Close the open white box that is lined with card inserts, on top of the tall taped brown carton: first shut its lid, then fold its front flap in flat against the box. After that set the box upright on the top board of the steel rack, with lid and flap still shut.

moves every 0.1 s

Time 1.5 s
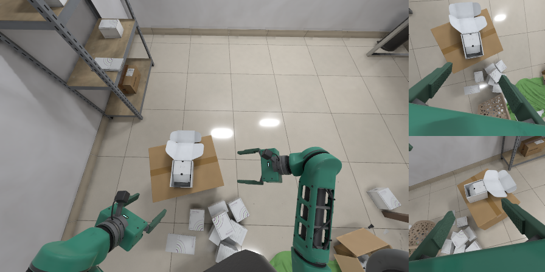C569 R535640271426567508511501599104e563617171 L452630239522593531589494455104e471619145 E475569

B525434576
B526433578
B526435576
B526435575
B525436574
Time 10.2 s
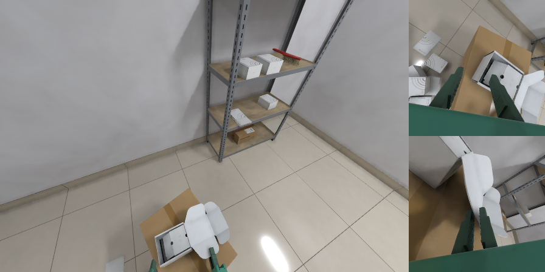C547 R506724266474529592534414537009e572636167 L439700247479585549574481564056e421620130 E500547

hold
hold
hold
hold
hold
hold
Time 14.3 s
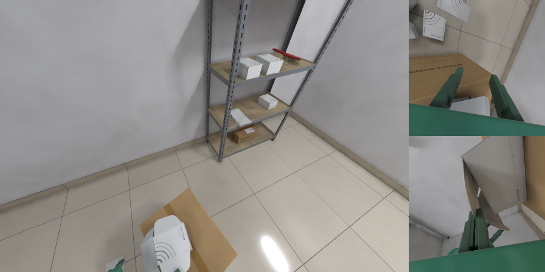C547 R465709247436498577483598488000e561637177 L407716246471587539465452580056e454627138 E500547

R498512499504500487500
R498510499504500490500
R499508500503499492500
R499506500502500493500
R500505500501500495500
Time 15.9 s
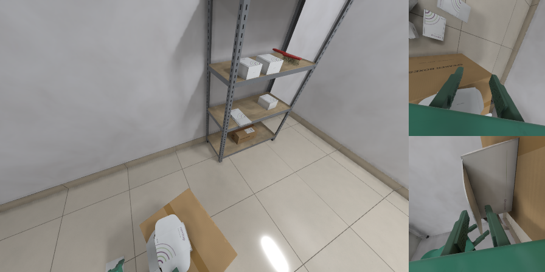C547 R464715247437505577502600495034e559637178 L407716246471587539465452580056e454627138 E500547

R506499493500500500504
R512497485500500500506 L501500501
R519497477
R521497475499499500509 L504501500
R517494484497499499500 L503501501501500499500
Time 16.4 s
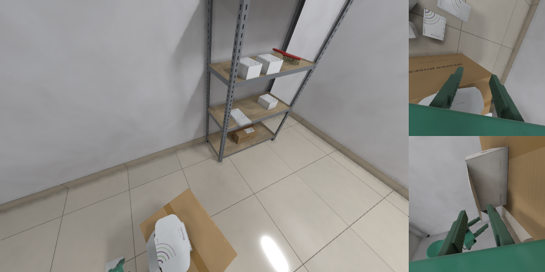C547 R471713238436506577503600494043e567636176 L408716247471587539465452580056e453627137 E500547

R513489495494498498506 L504500502
R510484502489497496500 L504500502
R511483504485495495503 L505500502
R511484505483495494500 L506501502
R510488506482495494500 L506501502501500499500
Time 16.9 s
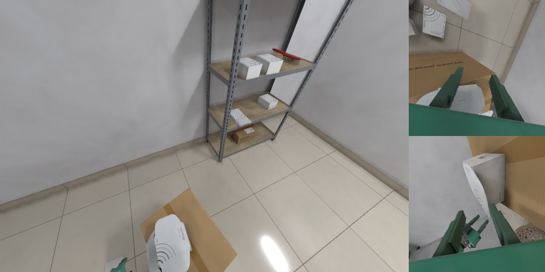C547 R477706239433528569511595472050e583628168 L410716248472587540464452580056e451627137 E500547

R507490511482494495500 L506501503
R507493516482494495505 L506501503501500499500
R509497521482495494500e490513467 L507501504500501499500e496499500
R507497523483495494500e482515478 L508501505500501498500
R505498523485496494500e475511492 L509501505
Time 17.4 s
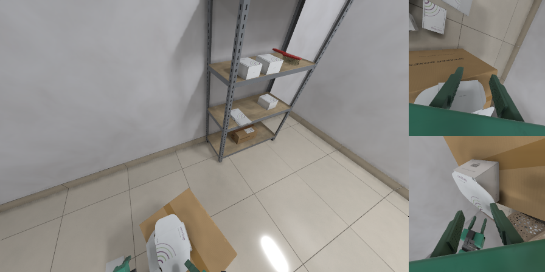C547 R480703248431552551522581446055e582628153 L414717249475588541464452580056e449627137 E500547

R504500523486497492500e474507505 L510502505501500498500
R506504523488500489500e478507513 L512503505502501498500
R506506525490504486500 L514504506502501497500
R507508525492507484500 L519507509502502497500
R506507524494509483500 L522511511502502496500
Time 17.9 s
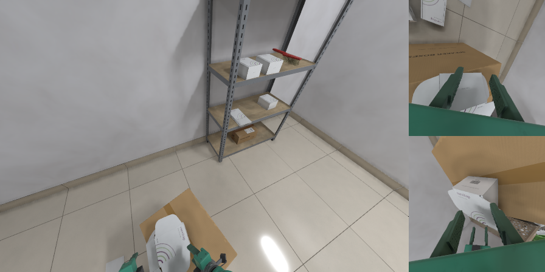C547 R483706260447573542534564431055e571631159 L421719253479587544463451579056e444628137 E500547

R506507524495511483500 L523513511501502497500
R506507524496511483500 L521512510501502497500
R504507525497511484500 L518511509
R502508524498510485500 L516510507
R498509524499508489500 L514508506
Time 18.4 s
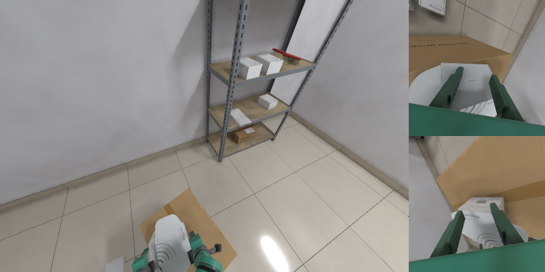C547 R486710272476586544537550422055e562634173 L431725257482587546463451579056e437630142 E500547

R494512522499504494500 L513506506
R490519519498501499500 L511504505
R488525516498499503500 L509503504
R489529508 L507502503
R492529501 L506501502
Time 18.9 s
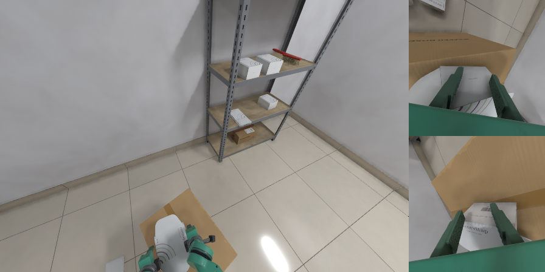C547 R481721280477588543536548420055e553635184 L436727259483587546463451579056e434632145 E500547

R494523496 L504500501
R495515496 L503500501
R495507497 L504500502
R496503498500499500500 L504500502
R497501498 L503500502
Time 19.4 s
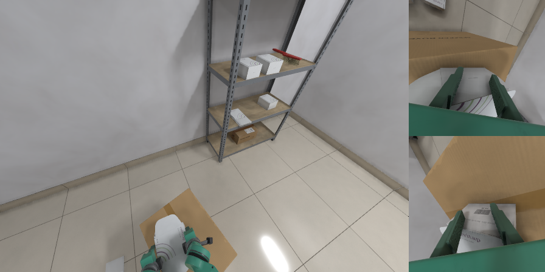C547 R478726279477587543536548420055e551635186 L437727260483587546463451579056e433632146 E500547

R498501499 L502501501
R498501499 L502500501
R497501499 L503500502
R496500498 L504500502
R495500497 L505500503
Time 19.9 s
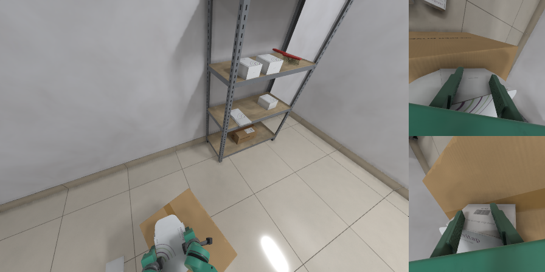C547 R478727278478588543537548420055e551635186 L438727260482587545463452579055e433633146 E500547

R494500497
hold
R494499498
hold
hold
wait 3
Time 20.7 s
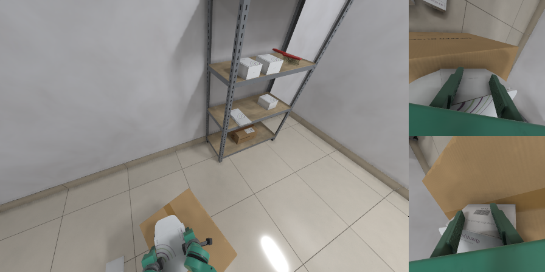C547 R478727278478588543537548420054e551635186 L438727259482588545464452580055e432633147 E500547

R494490499 L504489505
R493480499 L504479505
R493469499 L504469506
R494463499 L505463506
R495456500 L506455507
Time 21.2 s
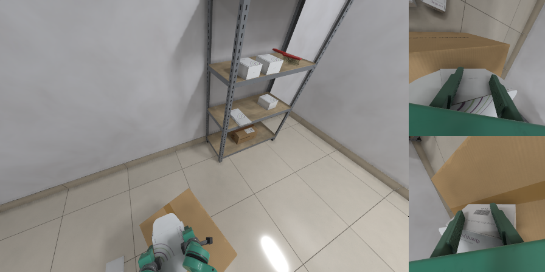C547 R479715278479588543537548420055e553634184 L438716259482588544464452580055e432631144 E500547

R496449501 L507448508
R496443502 L508442509
R497439503499501502500 L509438510
R498439504 L510438511501501498500
R499439504 L510439512
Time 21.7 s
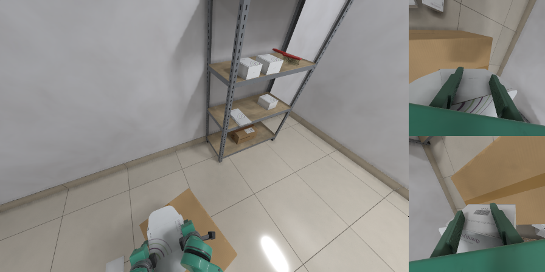C547 R481688280479588543536548420055e555632181 L440688262482588544464452580056e430628141 E500547

R500439505 L512439514501502499500
R503442507499501502500 L514441515
R507443510499502503500 L518442520501503498500
R511444513499503502500 L521443524502504498500
R514446516500504502500 L525445529502505498500
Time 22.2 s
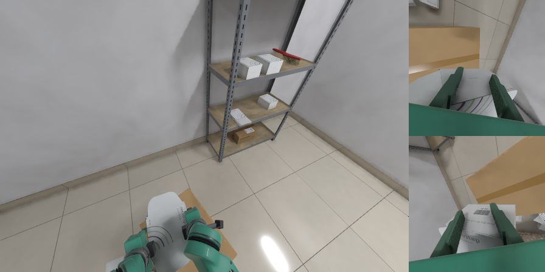C547 R487660286481588544533548419055e554628183 L446660269484587546468452582056e431631151 E500547

R517449518499505502500 L527448531501505498500
R519450519499506502500 L529450533501506498500
R520452520499506502500 L531452535501506498500
R520454520499506502500 L532453535501507498500
R521454521499506502500 L532454535501507498500
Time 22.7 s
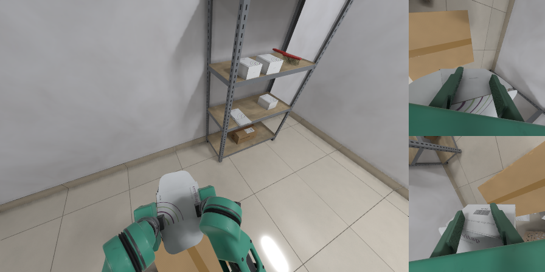C547 R501637297486587546523548416055e550623191 L457637285489588547477452585056e438634177 E500547

R521455521499506502500 L533455536501507498500
R521455521499506502500 L533455535501506498500
R520455521499506502500 L533455535501506498500
R520455521499506502500 L533454534501506498500
R520455521500505503500 L533455534501507498500
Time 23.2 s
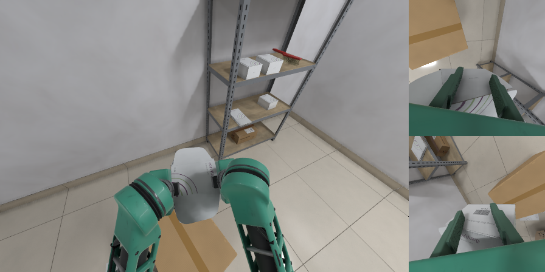C547 R515615308492588548513548413055e548614204 L471615301494588548488452587056e448625204 E500547

R520455521500505503500 L533455533501506498500
R520455521500506502500 L534456533500506498500
R520455522500506502500 L534456534500506498500
R520456523500505502500 L534457534500506498500
R521456523500505502500 L535458534500506498500
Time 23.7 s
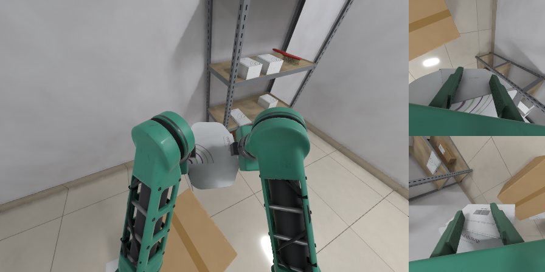C547 R529594319497588548503548412055e548601217 L484594318500588548498452588056e458608225 E500547

R521457523500506502500 L536458534500507498500
R521457523501506502500 L536458535501507498500
R521457524501506502500e504469529 L536459534501506498500
R521458524501505502500e505467528 L536460534500506498500e512474517
R521457524501505502500 L536460534500507498500
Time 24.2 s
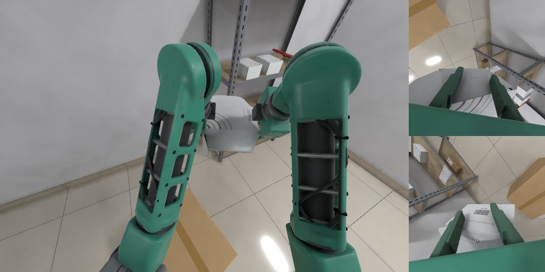C547 R543575331502588548492548413055e550586231 L499575335506587549508451587056e466588241 E500547

R520459523501506501500 L536460533499507498500
R519459522501506501500 L535460531500506498500
R517461521501505502500 L532463529500506498500
R513466517501504502500 L529468524500505498500
R509470515501503501500 L525472519500504498500
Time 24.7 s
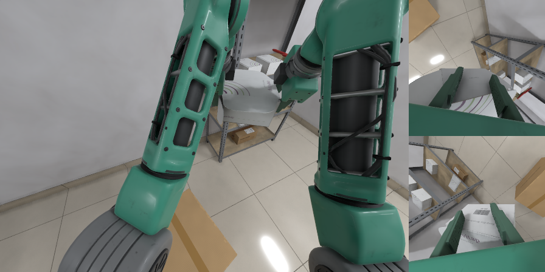C547 R556557341508588547482548414055e554567241 L512557350511588546518452586056e472560251 E500547

R506475512501502501500 L521477515500503498500
R503479509501502502500 L518481511500503498500
R499487505 L514489506
L509496501
hold
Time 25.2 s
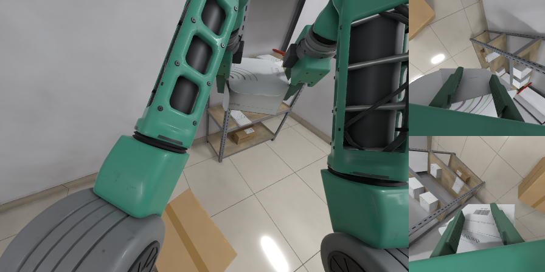C547 R559550344509588547479548415055e555558244 L516550354514588546521452585056e473544252 E500547

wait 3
R492499501 L507501498
hold
hold
R492498501 L507500497
R492495501 L507497497
R492491501e499494500 L507493498e503493499
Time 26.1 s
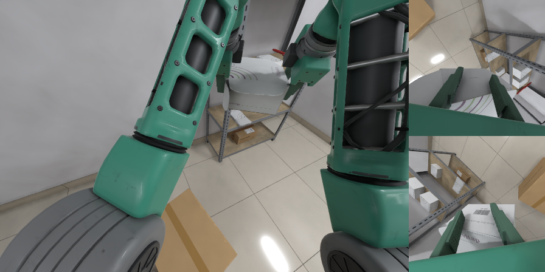C547 R559550344510588547479548415055e555558245 L516549354513588546521452585056e473543252 E500547

R492486501e499489500 L507488498e503489499
R492482501e499484499 L507483498e502484499
R492479500e499480499 L507480498e502480498
R492475500e499476499 L507476497e502475498
R492471501e499473500 L507473498e502471498
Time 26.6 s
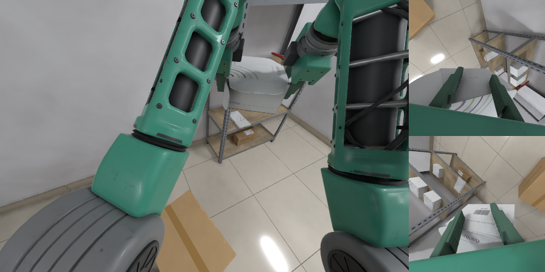C547 R559549344510588547479548415055e555558245 L516549354514588546521452585056e473543252 E500547

R492470501e499472500 L507472498e502470498
R492472501e499473499 L508473498e502472498
R492475500e499476499 L507477497e503477499
R492476500e499478499 L507478497e502478498
R492478501e499480499 L507480498e502479498
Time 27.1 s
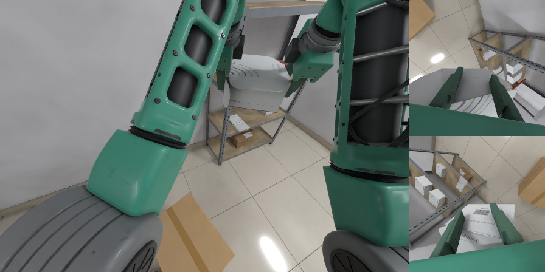C547 R559548344510588547479548415055e555556245 L516547354514588546521452585056e473541252 E500547

R492479501e499480499 L507480498e502480499
R492480501e499480499 L507481498e503481499
R492477501e499479499 L507479498e502479499
R492477501e499479499 L508479498e502479499
R492475501e499477499 L507477497e502477498
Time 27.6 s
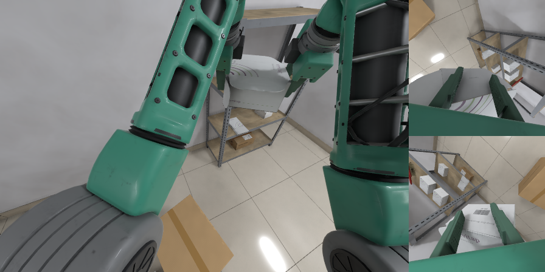C547 R559548344510588547479548415055e555557245 L516548354514587546521452585056e473541252 E500547

R492478500e499480499 L507480497e502480498
R492479500e499480499 L507480497e502480498
R492481501e499482499 L507483498e503482499
R492480501e499481499 L507481498e503481499
R492479501e499481499 L507481498e503481499
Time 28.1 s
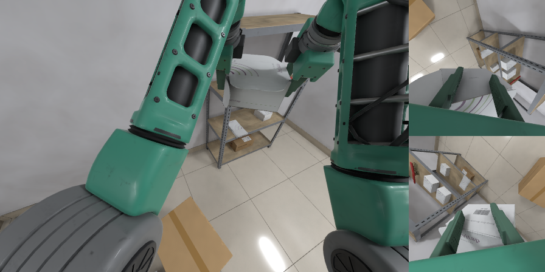C547 R559548344510588547479548415055e555556245 L516547354514588546521452585056e473541252 E500547

R492479501e499480499 L507480498e502480499
R492478501e499479499 L507479498e502479498
R492478500e499480499 L507479497e502479498
R492478500e499481500 L508480497e502480498
R493480501e499482500 L508482498e502482499
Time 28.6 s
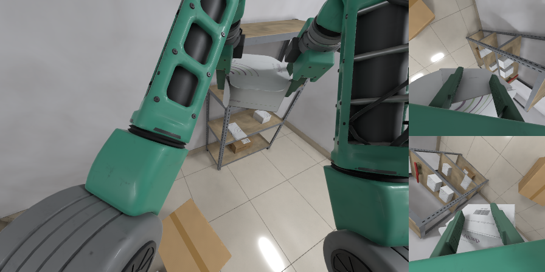C547 R559547344510588547479548415055e555556245 L516547354514588546521452585056e473540252 E500547

R492478501e499479499 L507479498e502479499
R492478501e499479499 L507479498e502479499
R492478501e498479499 L507479497e502479498
R492480501e499481499 L507481497e502481498
R492481501e499482499 L507482498e502483498
